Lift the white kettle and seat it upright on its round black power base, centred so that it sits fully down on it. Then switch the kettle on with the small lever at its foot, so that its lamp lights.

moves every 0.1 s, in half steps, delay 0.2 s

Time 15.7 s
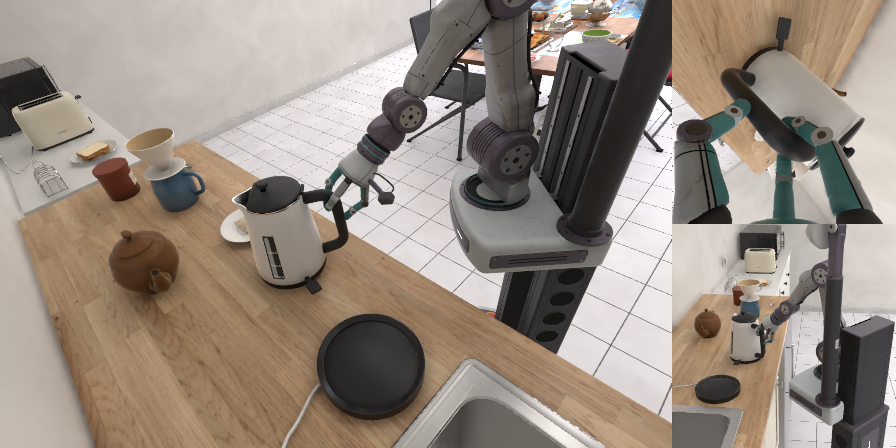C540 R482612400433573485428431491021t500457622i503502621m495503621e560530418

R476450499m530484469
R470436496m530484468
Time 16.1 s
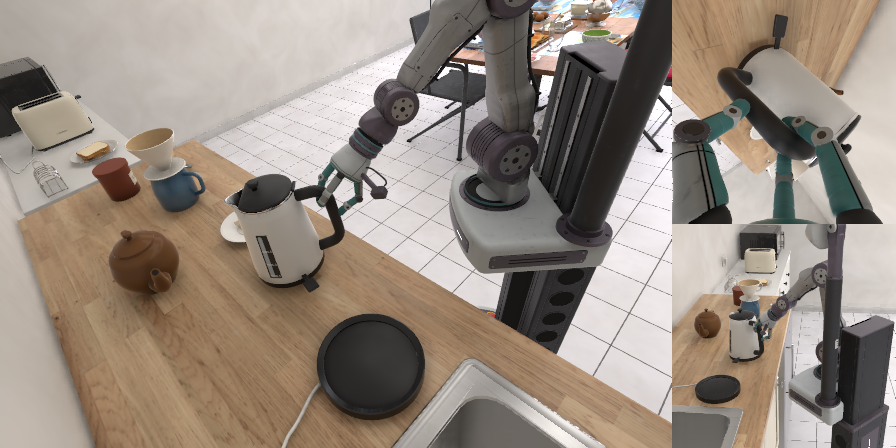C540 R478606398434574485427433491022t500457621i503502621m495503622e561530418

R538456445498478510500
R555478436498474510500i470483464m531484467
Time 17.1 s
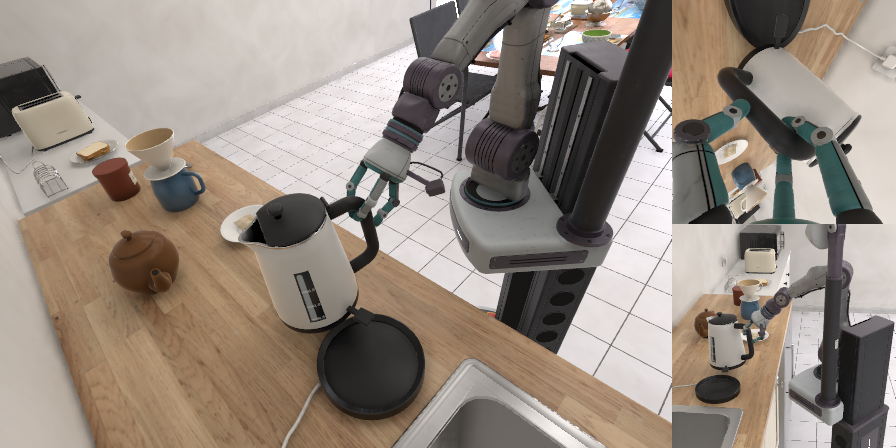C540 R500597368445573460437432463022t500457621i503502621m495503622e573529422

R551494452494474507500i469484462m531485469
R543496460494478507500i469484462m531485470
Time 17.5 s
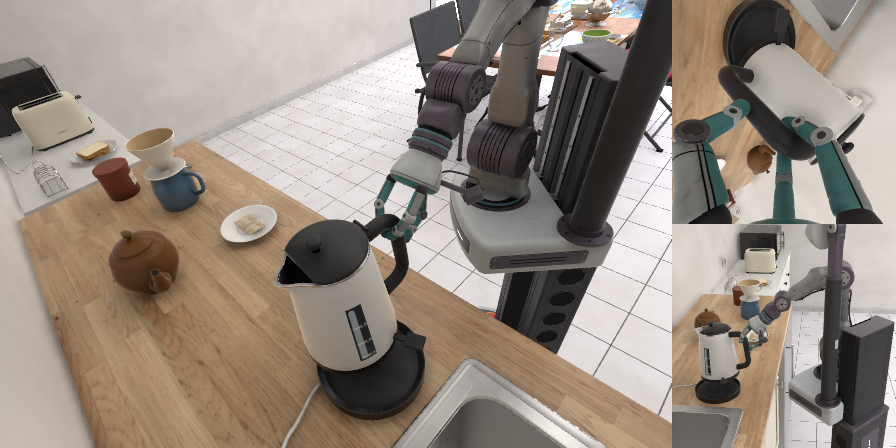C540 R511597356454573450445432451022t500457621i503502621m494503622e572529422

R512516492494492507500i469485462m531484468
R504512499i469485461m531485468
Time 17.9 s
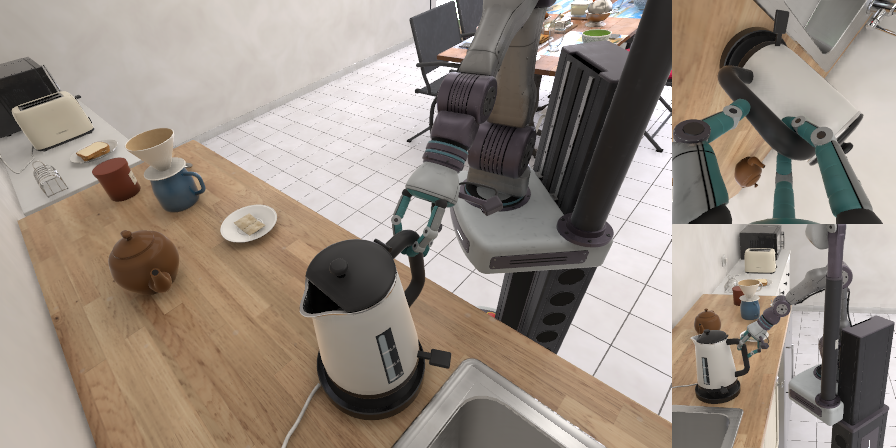C540 R515601351457573447449432447022t500457621i503502621m494503622e570529420

Ri468485461m531485468
Ri468485460m531485468
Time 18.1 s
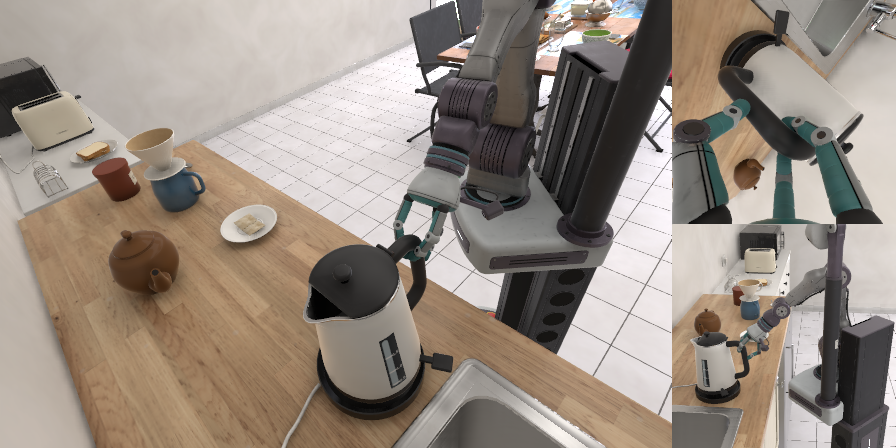C540 R515602351457573447449432447022t500457621i503502621m494503622e570529420

R496492507492500509500i468485460m532485468
R496492507492500510500i468485460m531485469
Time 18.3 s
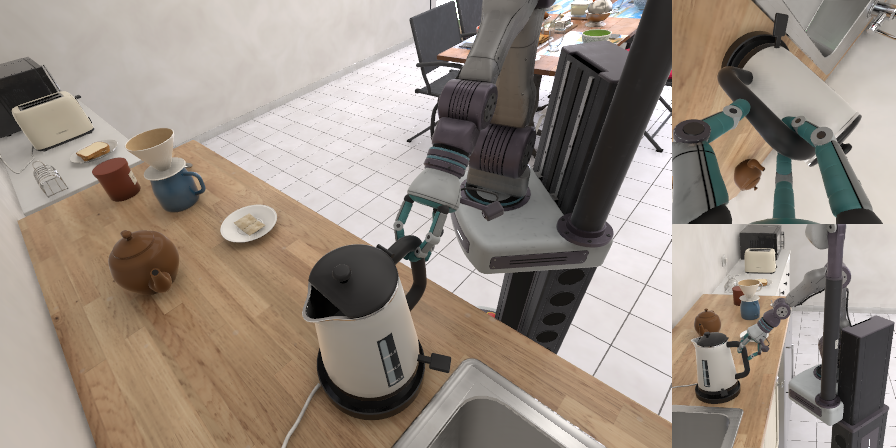C540 R515602351458573447449432447022t500457621i503502621m494503622e570529420

R498490508492500510500i468485460m531485470
R498490508492500509500i468485459m532485468
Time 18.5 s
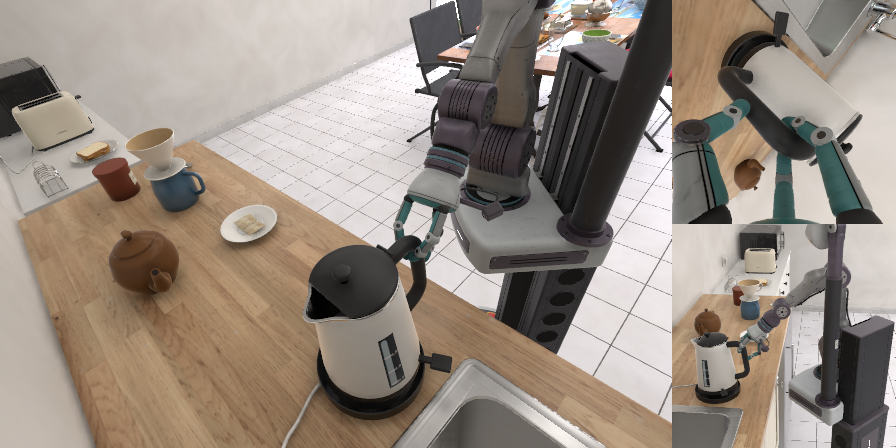C540 R515602351457573446449431448022t500457621i503502621m494503622e570529420

Ri468485459m531485469
Ri468485459m532485468
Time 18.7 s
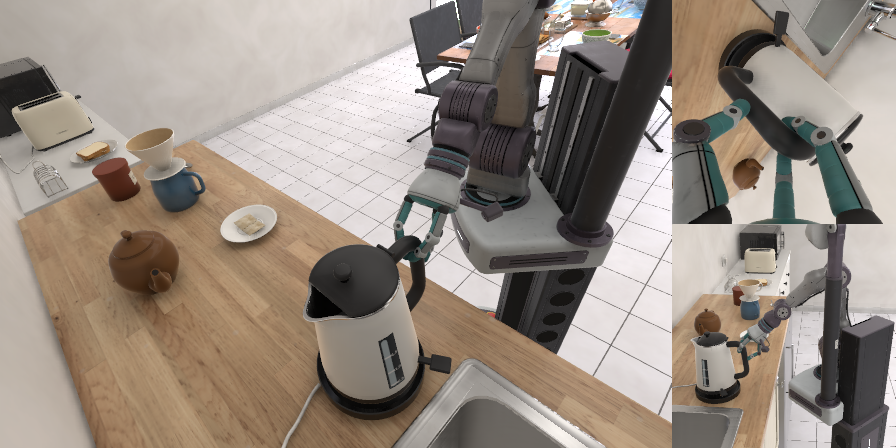C540 R515602351456572446450430448022t500457621i503502621m494503622e570529420

R496496507t500531493i468485458m532485468
R496500507494500509500i468485458m531485469
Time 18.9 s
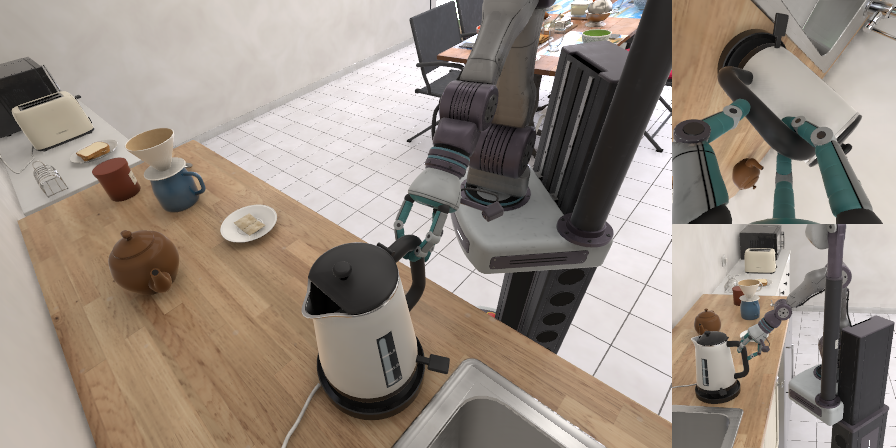C540 R515602351456571445450430449022t500457621i503501621m494503622e570529420

R496506509i468485458m531485469
R496510509i468485458m531486470
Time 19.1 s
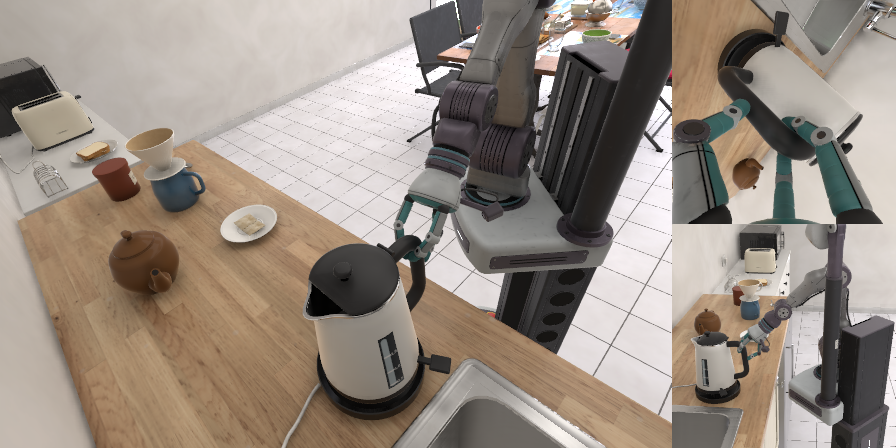C540 R515602351456571446450430449022t500457621i503501621m494503622e570529420

R498510510494502507500i468485458m532485468
R498510508i468485458m531485470
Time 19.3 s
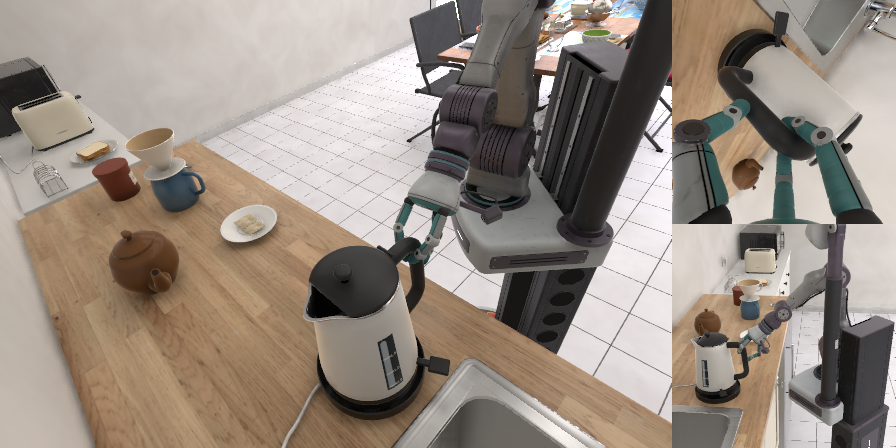C540 R515604351456571445451430449022t500457621i503501621m494503622e569529419

R500510508i468485458m531485470
R500506510i468485457m531485469
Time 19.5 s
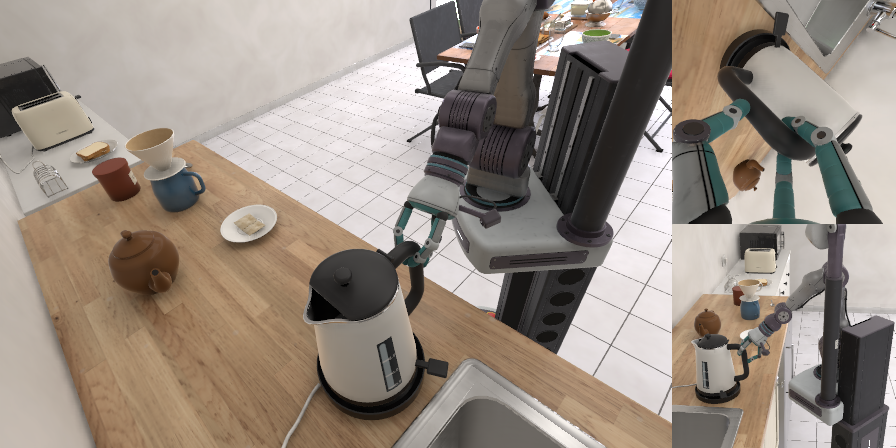C540 R515606351456571445450430449022t500457621i503501621m494503622e568529418

R500502510i467485457m532485467
R500502510i468485457m532485467
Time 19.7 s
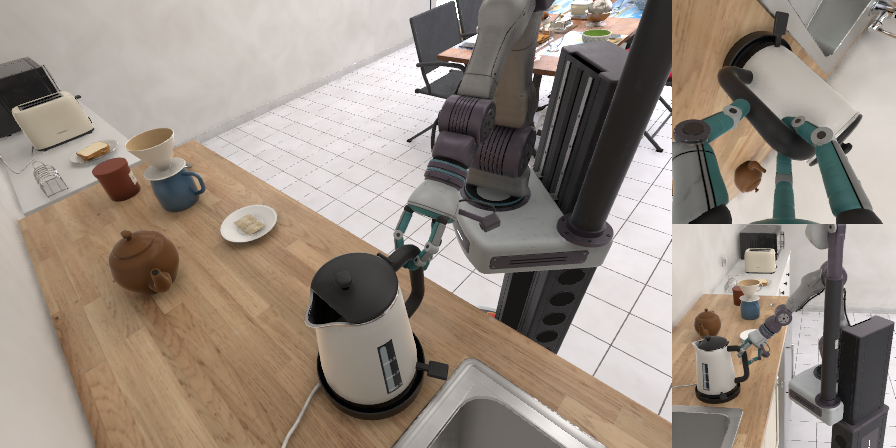C540 R515608351456571445450430449022t500457621i502501621m495503622e568529417

R500500508i468485457m532485467
Rt500530494i467485457m532485468
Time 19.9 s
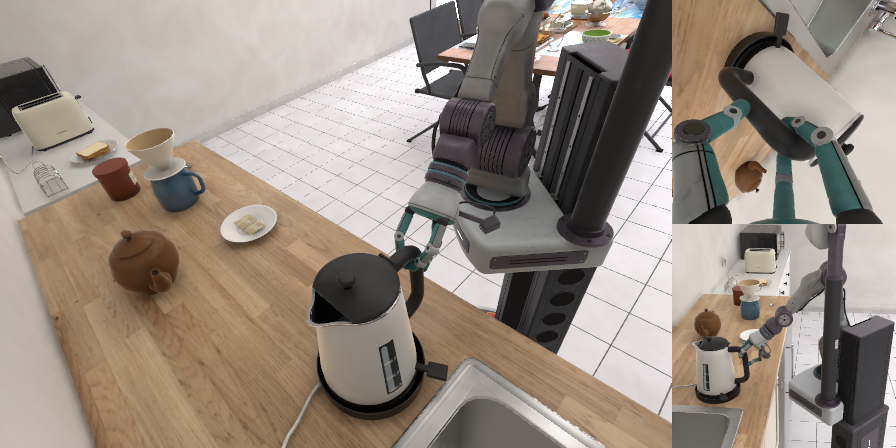C540 R515608352455570445451429449022t500457621i502501621m495503622e567529417

Ri467485457m532485468
R497498505i467485457m532485468
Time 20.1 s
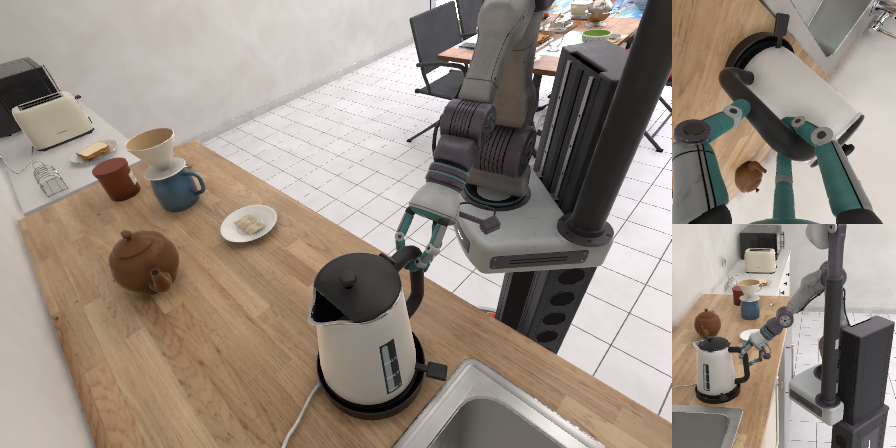C540 R515609352455570445451429449021t500457621i502501621m495503622e567529417

Ri467485457m532485468
R501494504494500507500i467485457m532485468
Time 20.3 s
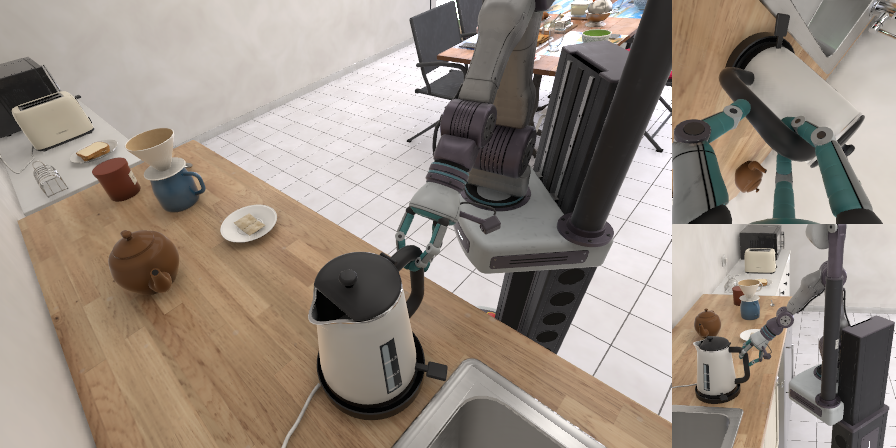C540 R515609352455570445451429449021t500457621i502501621m495503622e567529417

Ri467485456m532485468
Ri467485456m532485467
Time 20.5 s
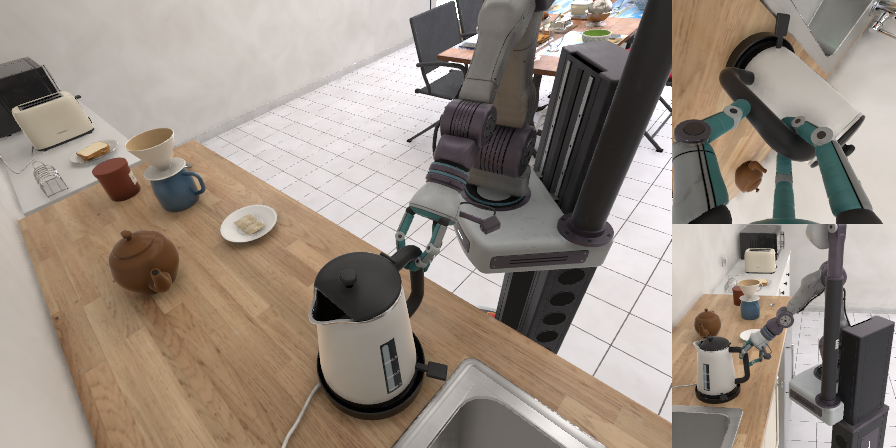C540 R515609352455570445451429449021t500457621i502501621m495503622e567529417

Ri467485456m532485467
R495498503500500498500t500527495i469484460m529485471
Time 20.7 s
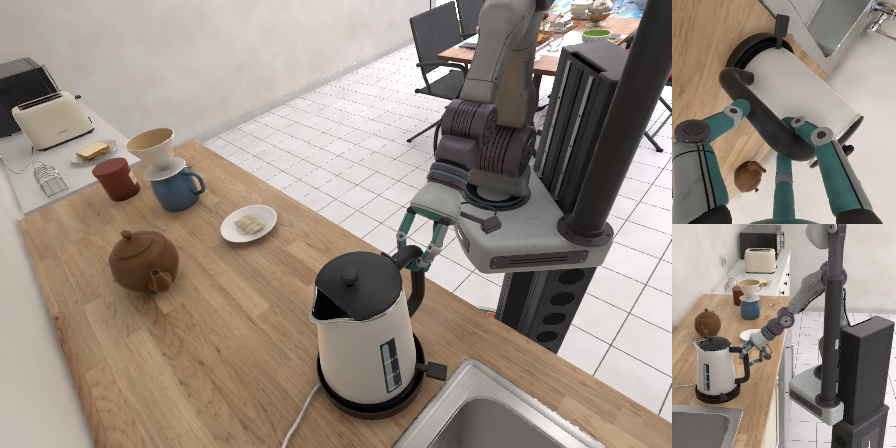C540 R516609352455569444452428450021t500457621i502501621m495503622e568529417

Rt500512499i482492485m516493489
Rt500499500i501500500m499500500
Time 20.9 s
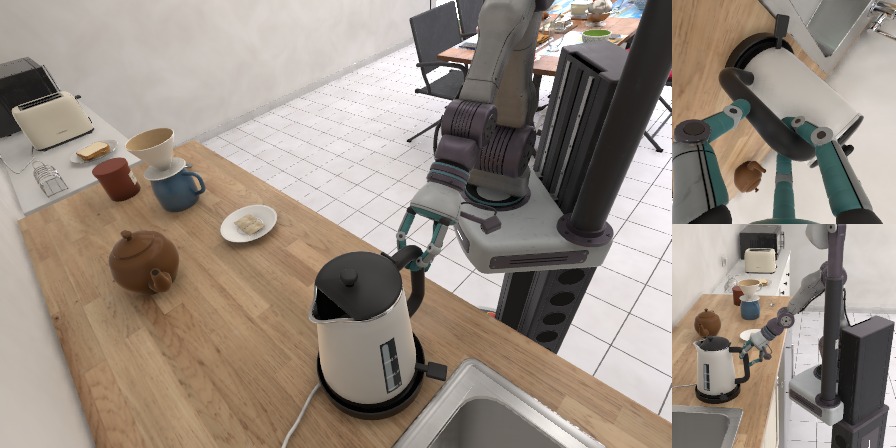C540 R516609352455570444452428450021t500457621i502501621m495503622e567529417

R499500506497500503500t500497500i503502500m497502500
Rt500496500i504502500m496502500
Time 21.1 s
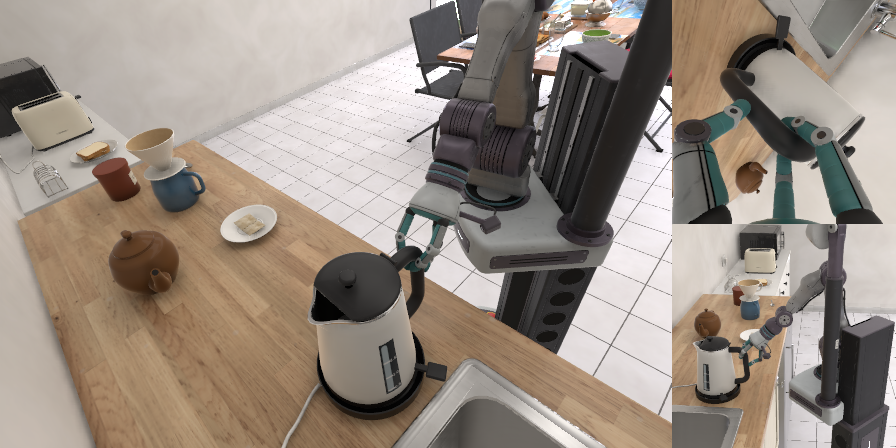C540 R515609352456571446450430449022t500457621i502501621m495503622e567529416

Rt500488501i519511500m481511500
Rt500478500i541524498m461523498
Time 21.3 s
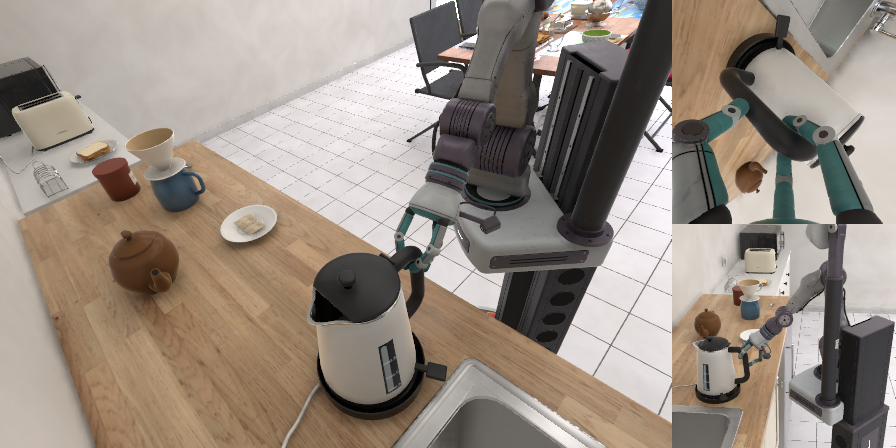C540 R515609352456571445451430449028t500455621i506503622m492505623e567529416

Rt500484501i536521500m468519500
Rt500496501i521512500m481511500
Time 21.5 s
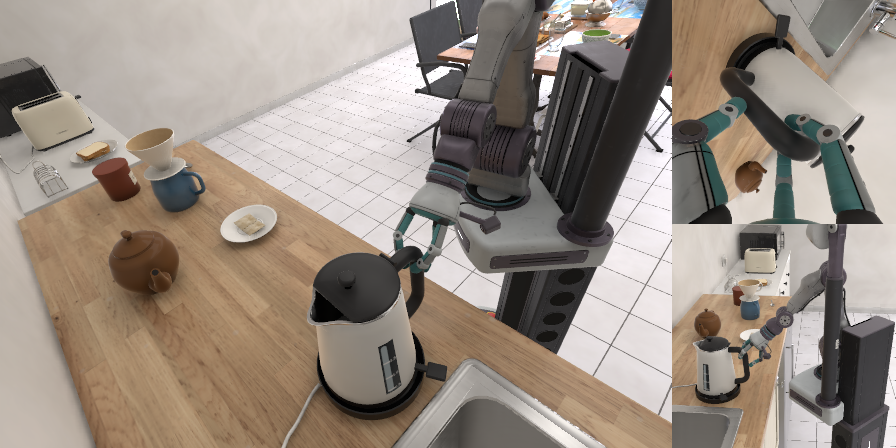C540 R515609352455570445451429449045t500447622i514508622m484509623e567529416

Rt500506501m495503500
Rt500510500
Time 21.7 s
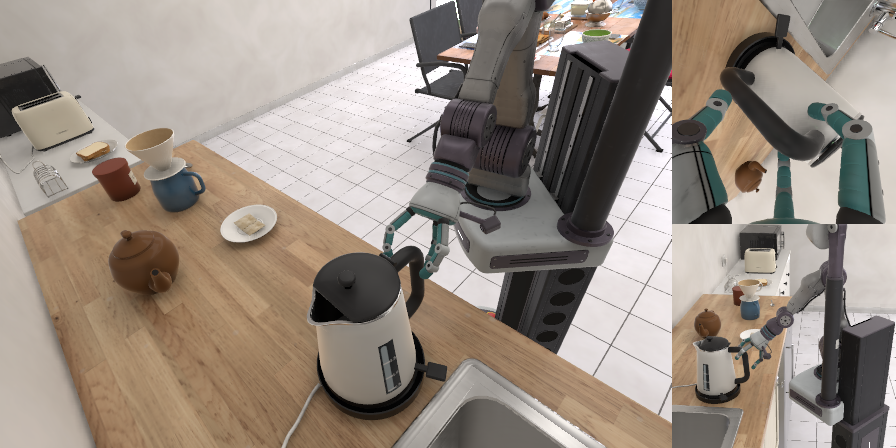C540 R515609352455570445451429449091t500435622i539523623m460523623e567529416

Rt500510500
Rt500510500
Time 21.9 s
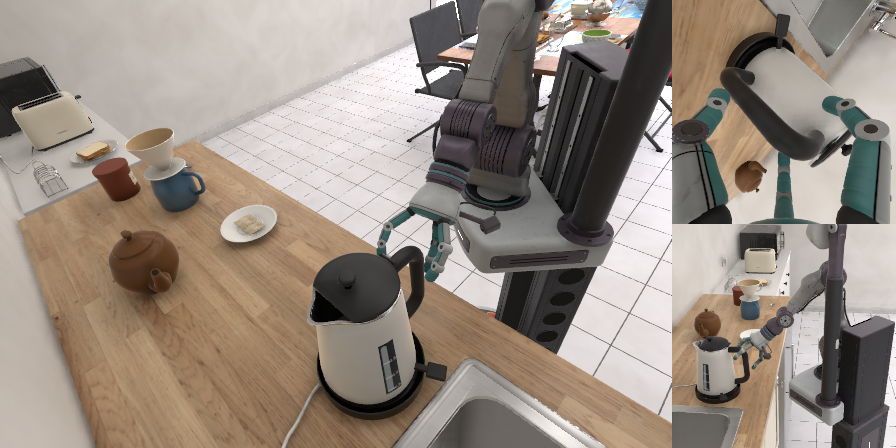C540 R515609352455570445451429449091t500440623i542524623m458524623e567529416

Rt500507500
hold
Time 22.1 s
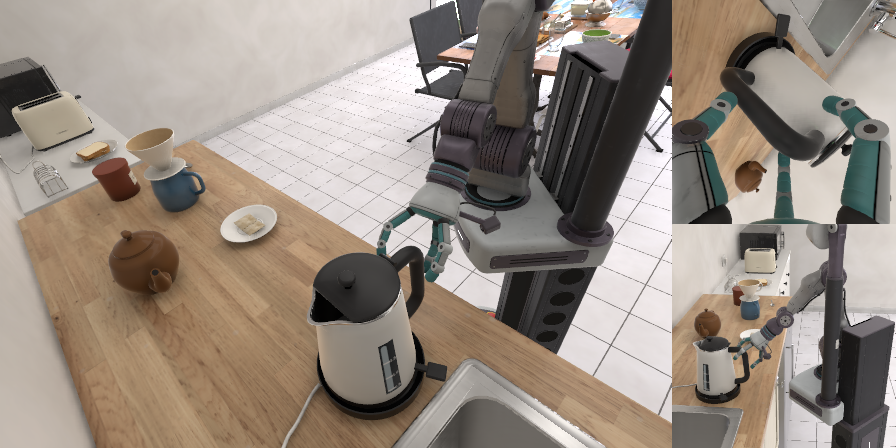C540 R515609352455570445451429449087t500447623i542524623m458524623e567529416

hold
hold
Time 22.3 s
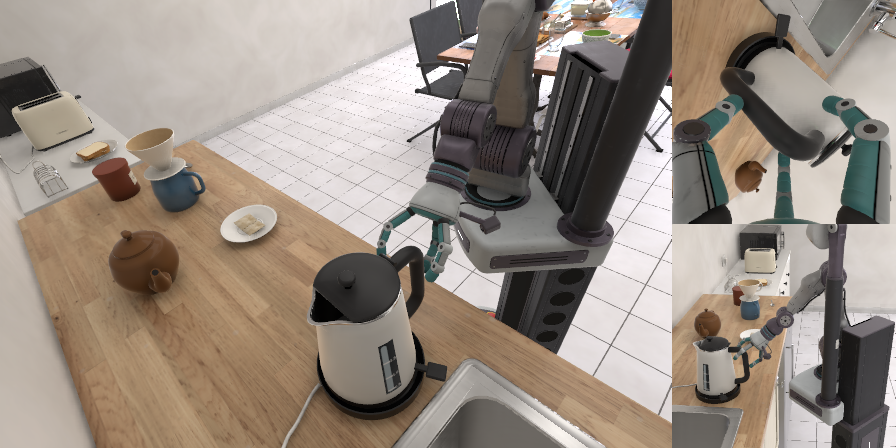C540 R515609352455570445451429449084t500452623i542524623m458524623e567529416

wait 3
R497498503
R497498503500502498500
hold
hold
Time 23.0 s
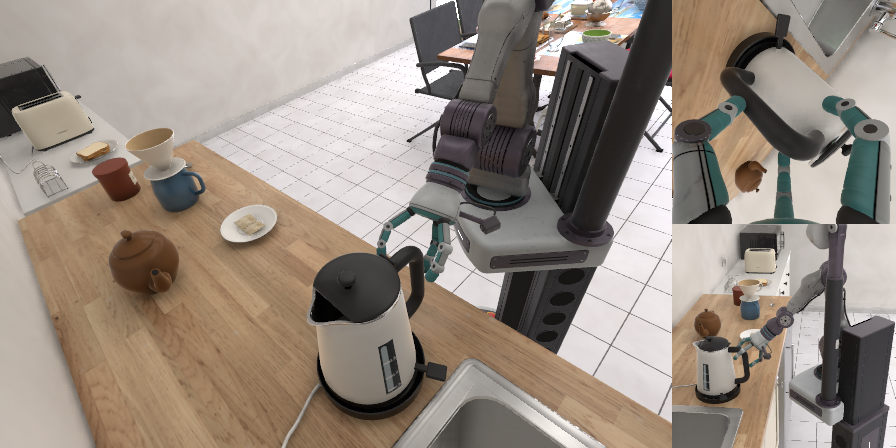C540 R515609352455570445451429449083t500452623i542524623m458524623e567529417

R505488513
R514474521
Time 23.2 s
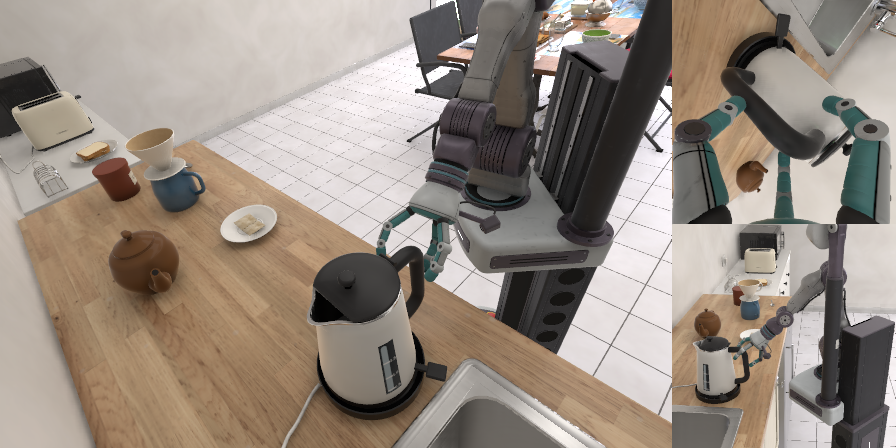C540 R515609352455571445450430450083t500452623i542524623m458524623e567529417

R526458524502494502500
R534448513503486505500
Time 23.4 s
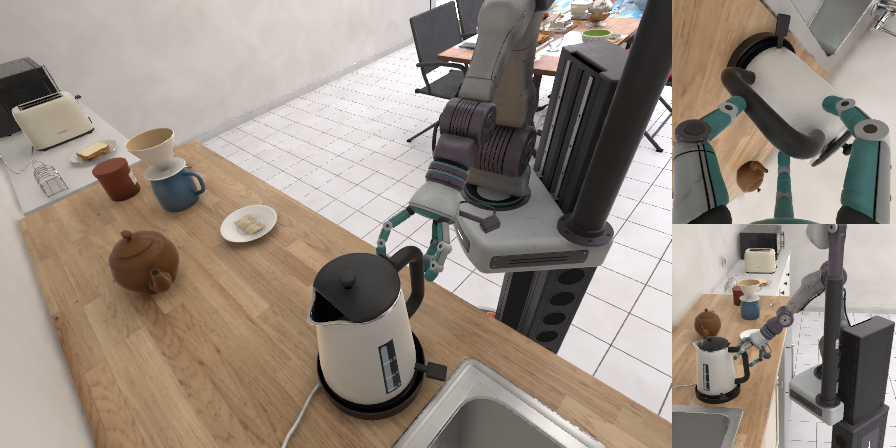C540 R516607353455571445450429450083t500452623i542524623m458524623e570529420

R534456485505478507500
R528472455506470509500
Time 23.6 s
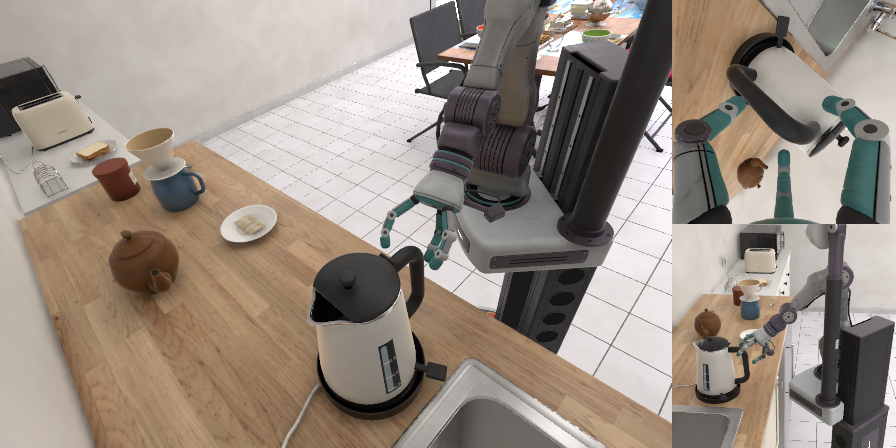C540 R519603355456571445452429448083t500452623i542524623m458524623e574529426

R522490437508468510500
R519502430508468512500
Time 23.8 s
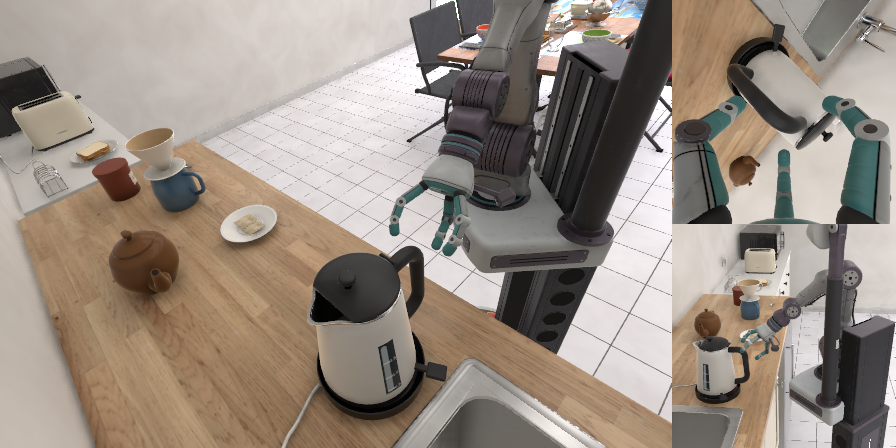C540 R522599354458570443457429444083t500452623i542524623m458524623e575529427

R512526425508468512500
R506548422507470514500
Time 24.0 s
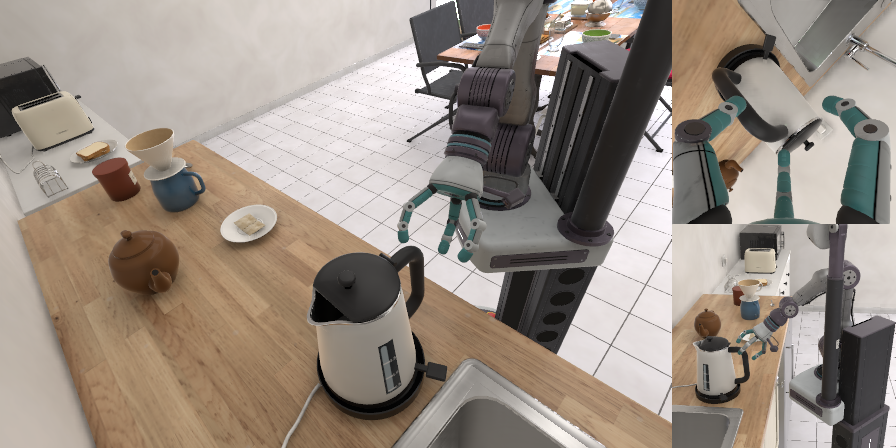C540 R525598346463571440469430436083t500452623i542524623m458524623e571529422

R498564424505474513500
R493572429503478513500
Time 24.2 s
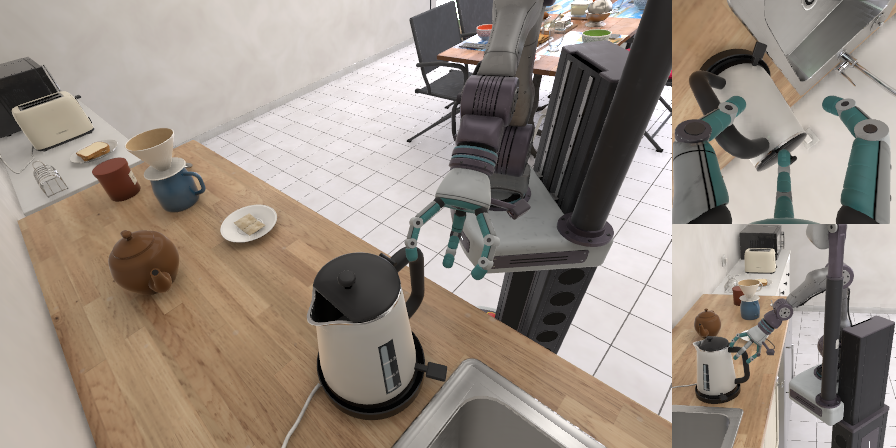C540 R525600340465571439476430432083t500452623i542524623m458524623e569529418

R491574439504482511500
R490570449504486509500
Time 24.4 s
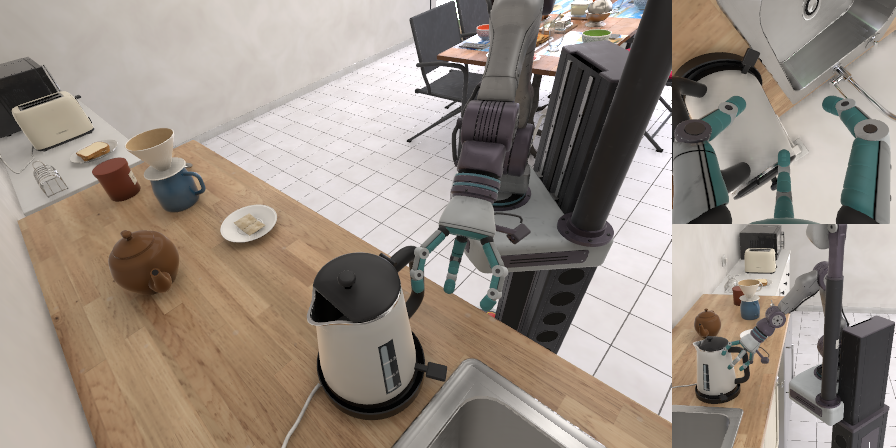C540 R525608331468571437488431428083t500452623i542524623m458524623e562531404

R490558459502488509500
R491548467501492506500
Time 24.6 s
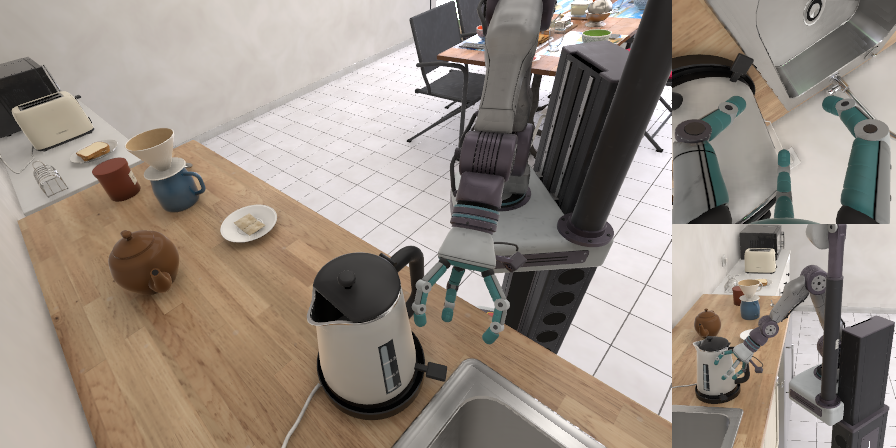C540 R524615324469571437495433426083t500452623i542524623m458524623e558534395

R492534478501494504500
R494522489
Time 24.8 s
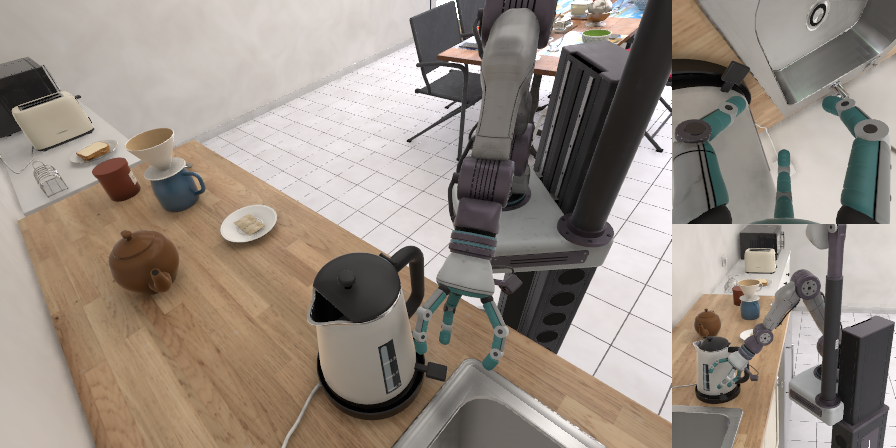C540 R523620321470571437499433426083t500452623i542524623m458524623e557536392

R497510497500498502500
hold
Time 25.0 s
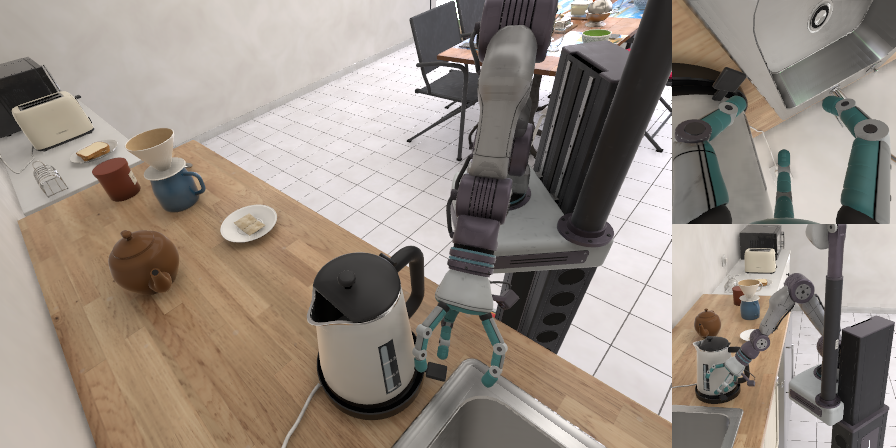C540 R522624318470571436502434425083t500452623i542524623m458524623e554539387

R500500502
hold
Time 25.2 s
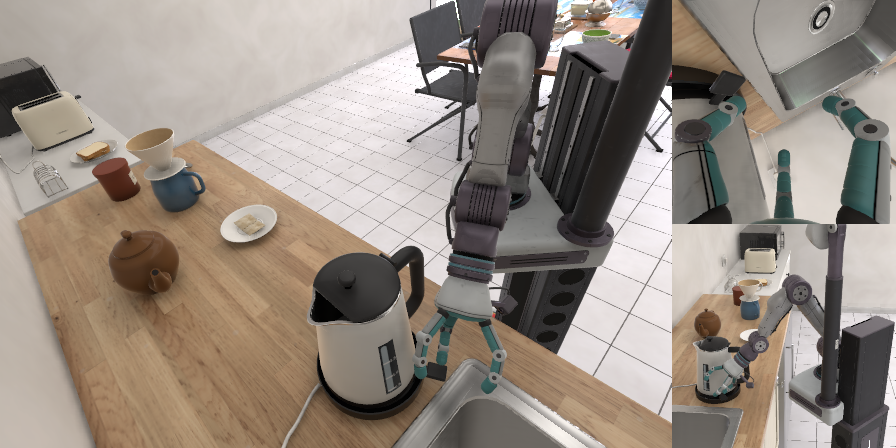C540 R522625317470571436503434425083t500452623i542524623m458524623e554539386

hold
R498506502
R498514502
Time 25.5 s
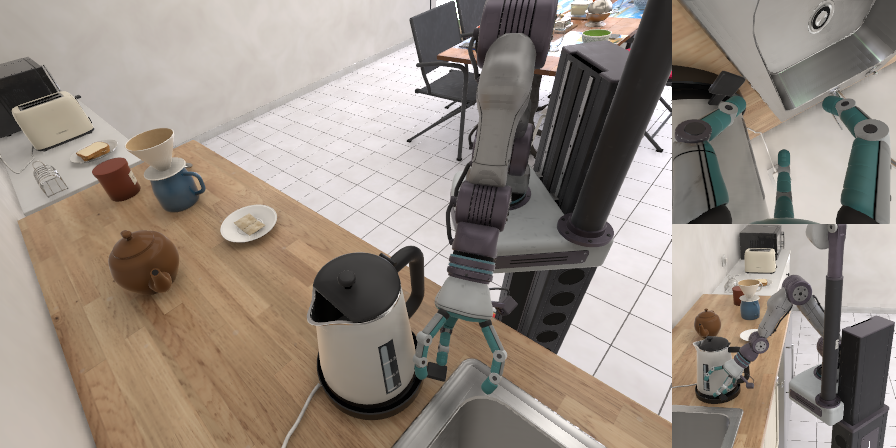C540 R522625317470571436503434425083t500452623i542524623m458524623e554539386

R498520502
R498520502
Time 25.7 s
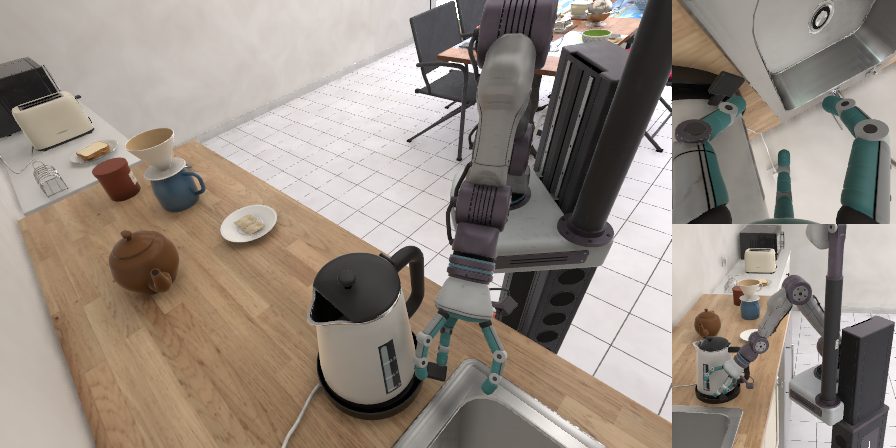C540 R522626317470571436503433425083t500452623i542524623m458524623e554539386

R497520503
R497516503
